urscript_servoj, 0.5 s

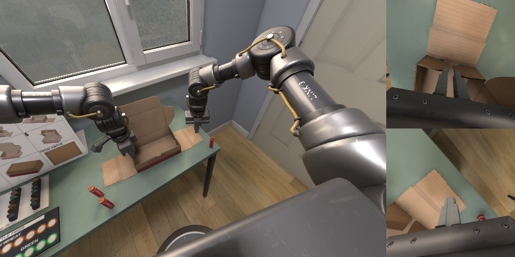R joints 103 18 -127 89 -57 12 -5, 573 -197 841, 3 0 -100, -25 -97 -1, 0. L joints 101 15 -115 99 -66 7 97, 517 121 864, 1 -1 -100, 97 24 1, 13. Torso joints 690. Base. Camera 122 -27 1385, 64 -21 -74, -32 -95 0
servoj([1.7974, 0.3181, -2.2207, 1.5504, -0.9884, 0.2029, -0.0898]) # right
rq_move(255) # right
servoj([1.7620, 0.2597, -2.0006, 1.7208, -1.1571, 0.1184, 1.6894]) # left
rq_move(225) # left
set_torso([0.690])
set_base([0.000, 0.000, 0.0000])

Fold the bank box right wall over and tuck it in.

servoj([1.7252, 0.3227, -2.2279, 1.4407, -1.0090, 0.1999, -0.6499]) # right
servoj([1.7402, 0.2574, -2.0146, 1.7052, -1.1502, 0.1118, 1.6778]) # left
rq_move(219) # left
set_base([0.000, 0.000, -0.0004])
